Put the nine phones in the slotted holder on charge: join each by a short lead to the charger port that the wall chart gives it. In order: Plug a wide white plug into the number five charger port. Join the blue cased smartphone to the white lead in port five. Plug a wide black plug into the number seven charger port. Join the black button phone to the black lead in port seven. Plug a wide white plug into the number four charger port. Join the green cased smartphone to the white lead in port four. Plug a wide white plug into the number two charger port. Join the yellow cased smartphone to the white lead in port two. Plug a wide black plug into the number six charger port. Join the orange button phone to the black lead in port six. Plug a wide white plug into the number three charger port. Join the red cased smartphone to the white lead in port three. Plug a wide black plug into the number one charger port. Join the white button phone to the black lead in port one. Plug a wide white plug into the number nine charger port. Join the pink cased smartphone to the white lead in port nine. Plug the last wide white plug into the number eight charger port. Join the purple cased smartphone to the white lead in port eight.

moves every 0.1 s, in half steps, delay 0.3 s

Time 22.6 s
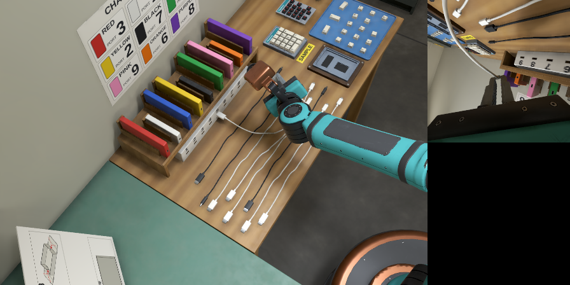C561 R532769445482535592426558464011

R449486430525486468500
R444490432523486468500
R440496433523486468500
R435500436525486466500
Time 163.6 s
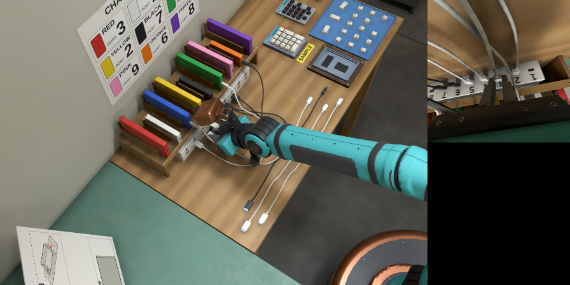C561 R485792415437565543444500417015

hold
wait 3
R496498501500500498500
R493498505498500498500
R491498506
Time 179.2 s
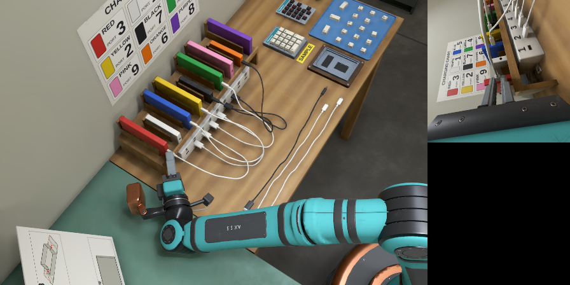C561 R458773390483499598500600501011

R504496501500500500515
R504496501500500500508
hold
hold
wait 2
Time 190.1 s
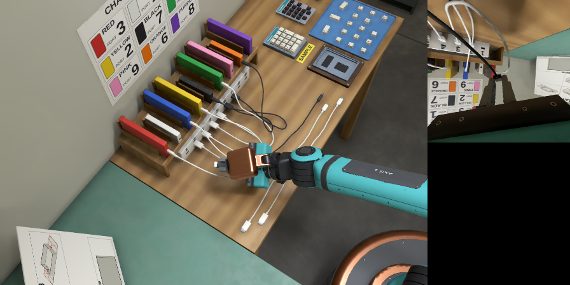C561 R492769382410534526483529406015

R471474531477532491500
R471482531474530489500
R471488531472526488500
R472500529470522488500
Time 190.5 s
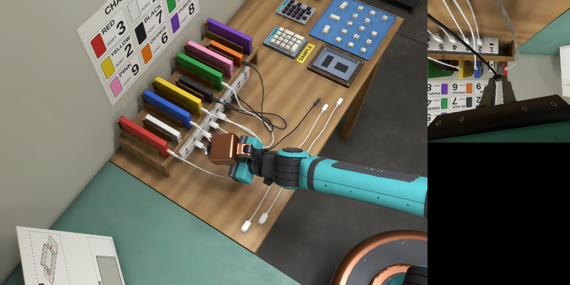C561 R486764387419541542462519409015

R472518527470520486500
R477546522475516485500
R480572516480510486500
R487590512489504492500
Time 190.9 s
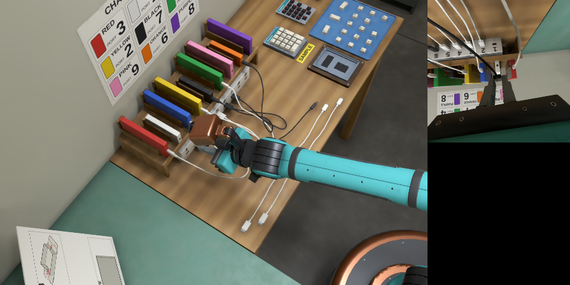C561 R481763393430555546449506414015

R490596510495502497500
R488590508
R486576509
R486556509
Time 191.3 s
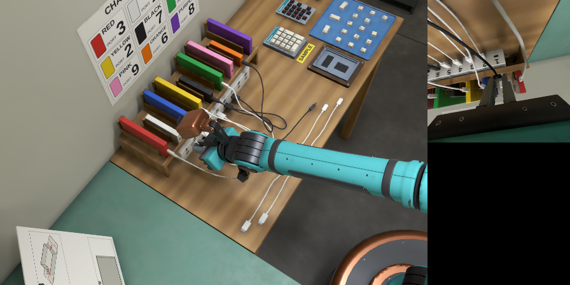C561 R477777396437565543444500417015

R488538508
R493520505
hold
hold
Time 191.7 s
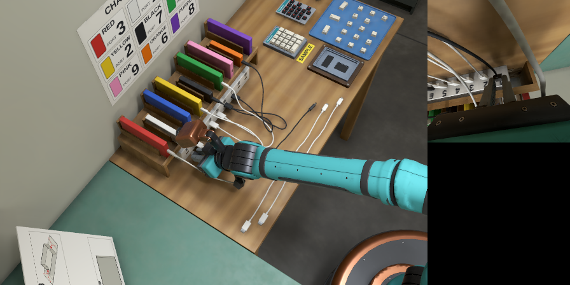C561 R474791398438566542444500417015

hold
hold
hold
hold
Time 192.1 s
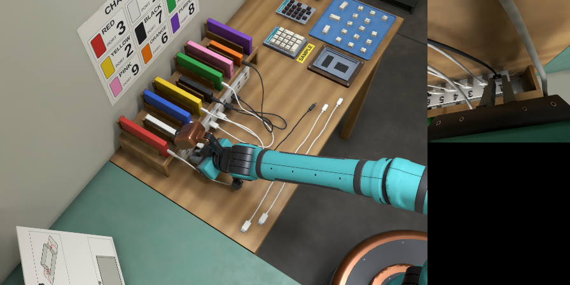C561 R473793399438565543444500417015

R500498502498500498500
R495498503496500497500
R493498505
R493498505
R493498505
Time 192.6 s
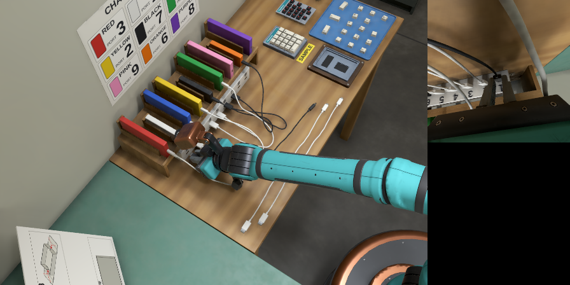C561 R473793399438567542444500417015

R493496507
R491496506
R490496508
R490496508
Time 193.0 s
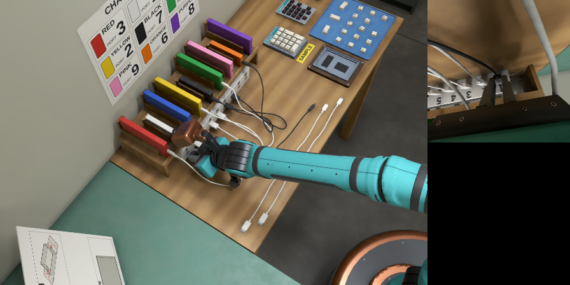C561 R471793400438567541444499417015

R490496508
R491496506
hold
hold
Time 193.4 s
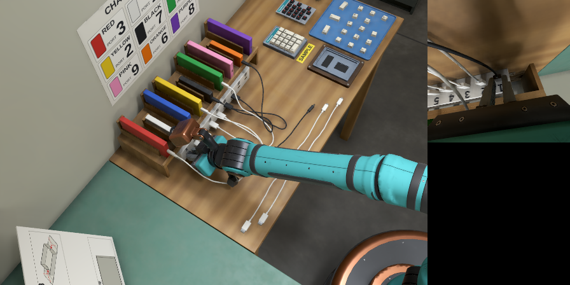C561 R470793401439568541444499417015

R495496505
R493496507
hold
hold
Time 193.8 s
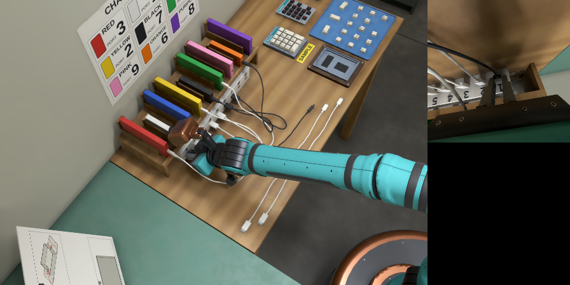C561 R470793401439568541444499417015

R498496502
R502496498
R504496499
hold
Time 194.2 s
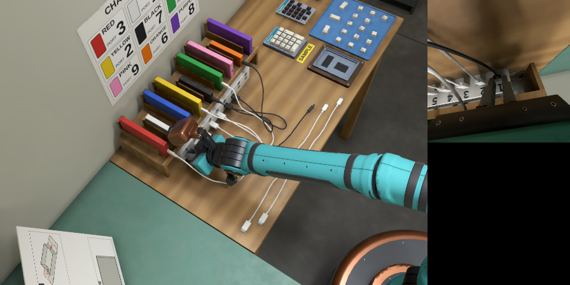C561 R470793401439568541444499417015

hold
R502496498500500500515
R502496498500500500508
hold
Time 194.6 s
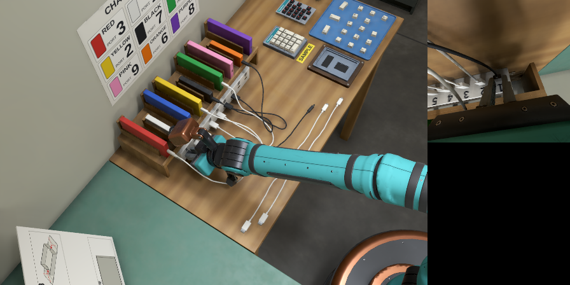C561 R470793401438567541444499417015

hold
hold
hold
R519478487
R538456475500502500500
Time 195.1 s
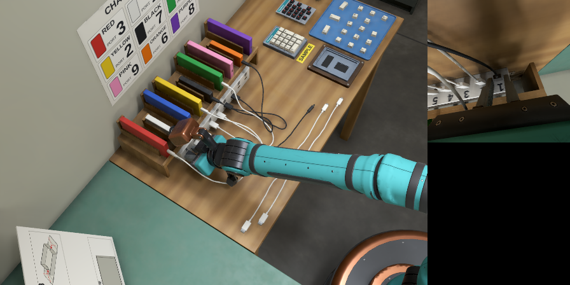C561 R470793401438567541444499417023

R554426464502504500500
R562414464500508500492
R570414475500518500500
R579420493498528500500
R581438514498538500500
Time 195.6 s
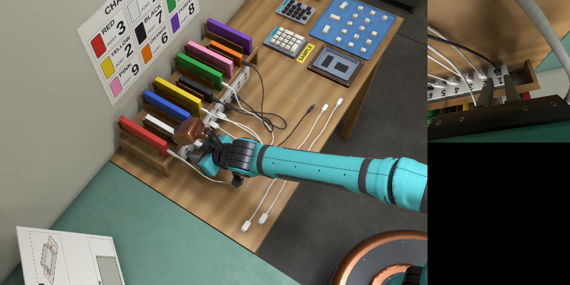C561 R477784397439567543442500418023

R578454530498542500500
R574468539500544500500
R571474543500544498500
R571476543498544498500
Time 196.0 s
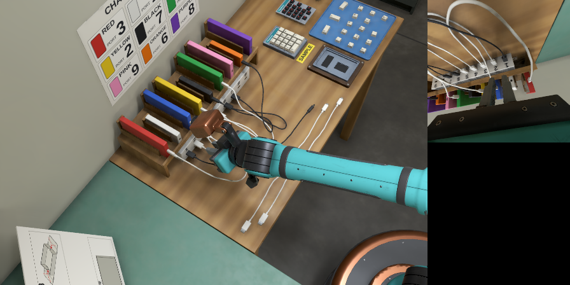C561 R491771396448567552429499430015

R569476543498544498500
R571478543500544500500
R571480543500546500500
R571484545500546498500
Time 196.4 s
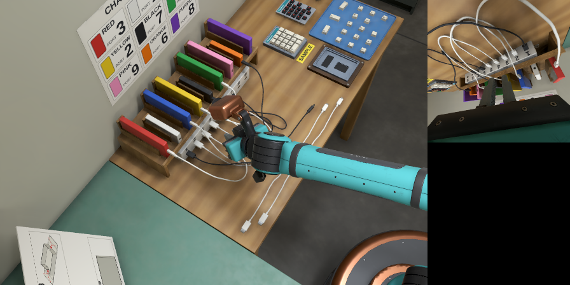C561 R504766403464568564412498452015

R569488544498544498500
R569492544498544498500
R569494544498544498500
R570498547498546498500
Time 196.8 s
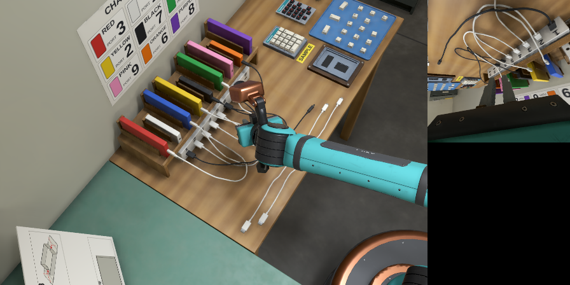C561 R516763411483569571402498478015

R568502546498544498500
R570506547498544498500
R568510546500544498500
R570512547500546500500
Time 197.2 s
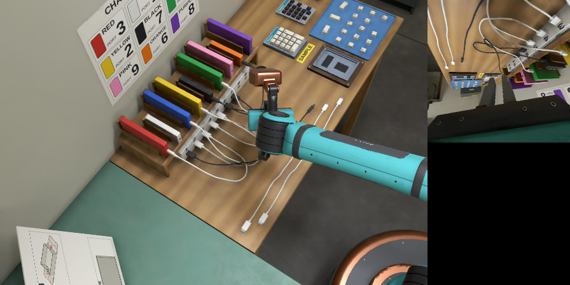C561 R530763421506570571400498509015

R568514546498544500500
R570522547498544498500
R570534547498542498500
R567552540498538498500
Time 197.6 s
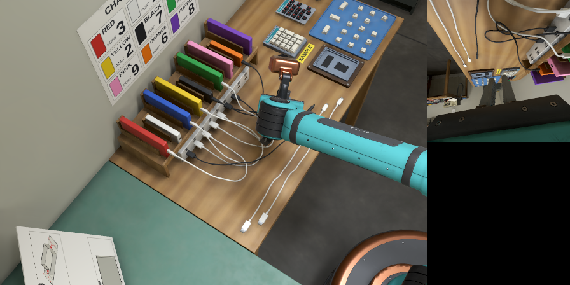C561 R543765429525570567407498536015

R561566531498530498500
R549576520500520498500
R536576511500512500500
R524560505500506500500
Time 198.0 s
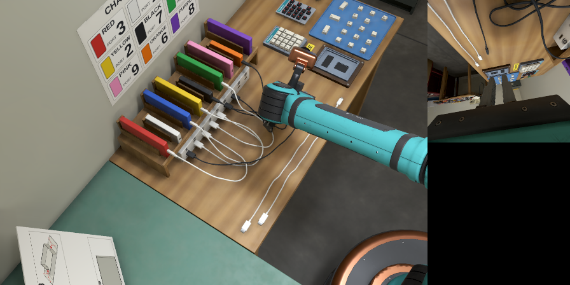C561 R555773437540571558418500558015

R516540501500504500500
R508520500
hold
hold
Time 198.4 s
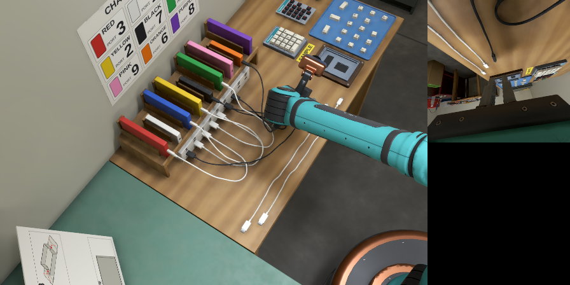C561 R560784438544571556421500562015

hold
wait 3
R505518503500502500500
R511538508500504500500
R512550513
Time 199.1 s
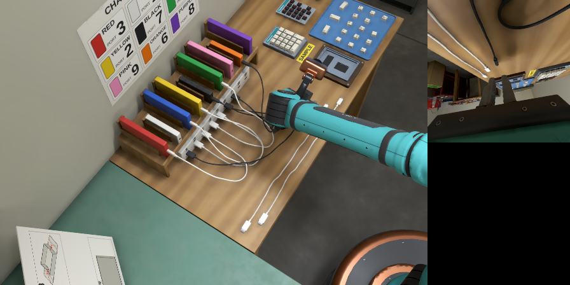C561 R561786439544571555422500563015

R510546510
R507534506500502500500
R504526503
R502516500
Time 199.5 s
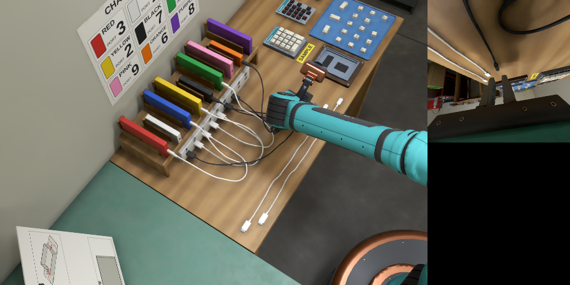C561 R562793440545571554423500564015

R502508498
R502502498
hold
R500498498500500500485
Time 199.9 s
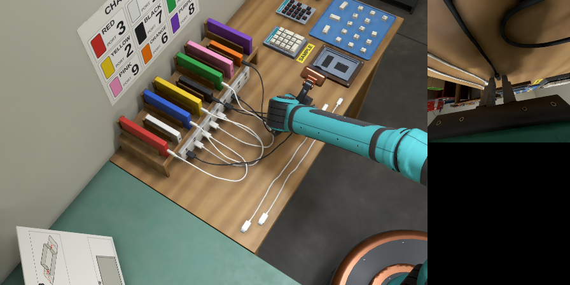C561 R563798441546571554424500565015

hold
hold
hold
hold
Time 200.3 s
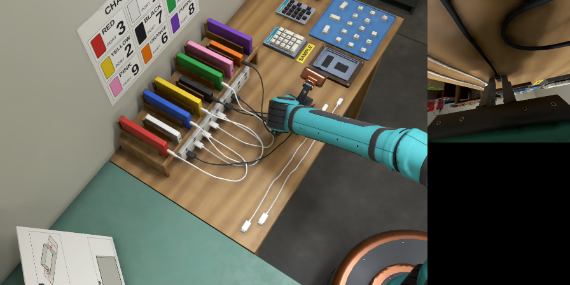C561 R563799441546571554424500565008

hold
R497464495500496500500
R492432490500492500500
R475412472500480500500
R460414457500468500500
R446426446500460500500
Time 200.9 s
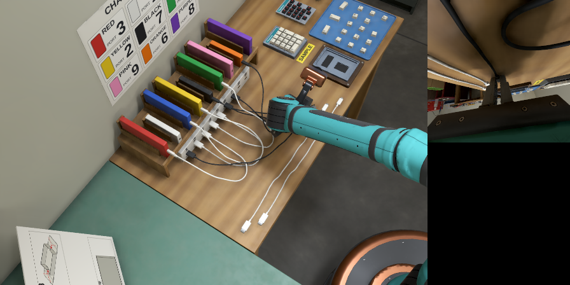C561 R562793441545571555422500563008

R442436441500456502500
R442446441500454502500
R442448443500454502500
R440452445500454502500
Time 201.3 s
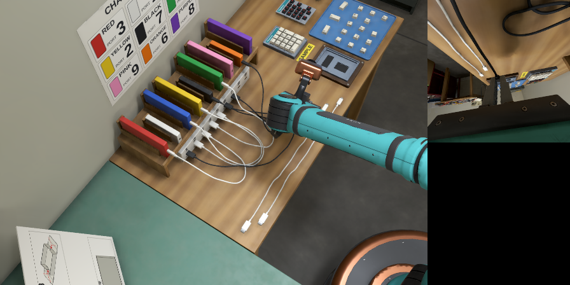C561 R555781434534571562412501547008

R435458446500456502500
R433466448500456502500
R431470449500454502500
R428478451500454502500
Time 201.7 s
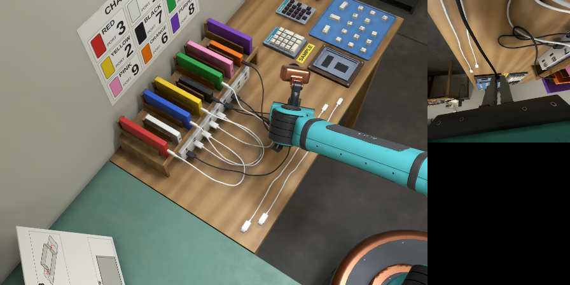C561 R544772423514571569402501520008

R424482452502454502500
R421490456500454502500
R421496457500454502500
R419502459500454502500
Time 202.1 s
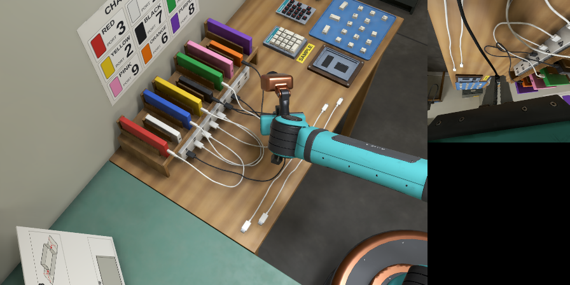C561 R529767413492571570401500488008

R414506460500454502500
R414510462500454502500
R412514462500454502500
R412514462500454502500
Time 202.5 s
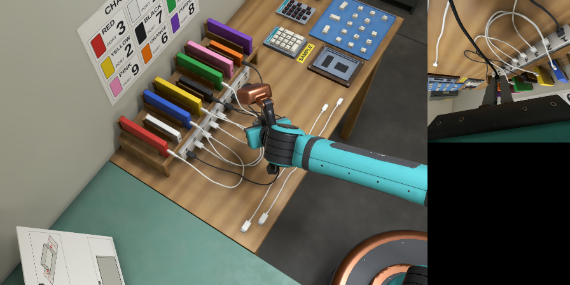C561 R515766406474571566407501463008

R412516462500454502500
R411516464500454502500
R411514468500456502500
R412516482498462502500
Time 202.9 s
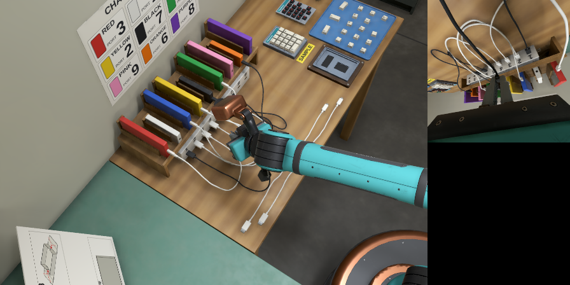C561 R497769399455571554424501435008

R416516499498472502500
R427518516500484502500
R440514527
R454510525500498500500
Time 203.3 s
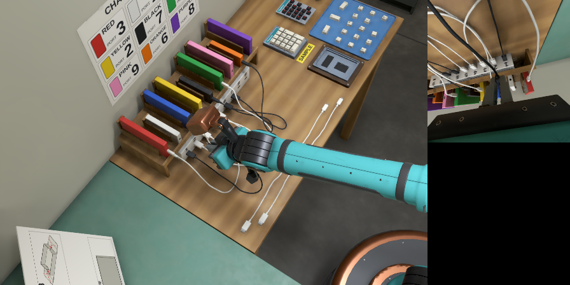C561 R481772395443571542441500419008

R467506522
R483502513
hold
hold
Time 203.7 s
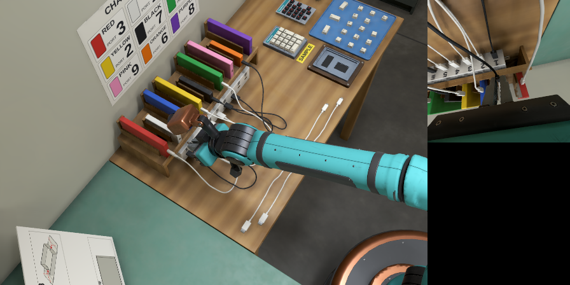C561 R471775399442571540444500417008

hold
hold
hold
hold
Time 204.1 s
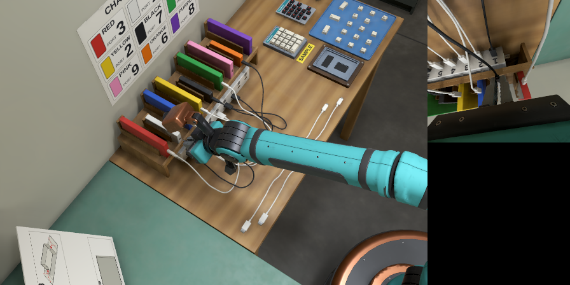C561 R470775400442571540444500417008

R498498502
R493500503
R491500504
R493500507
R493498507
R493496507
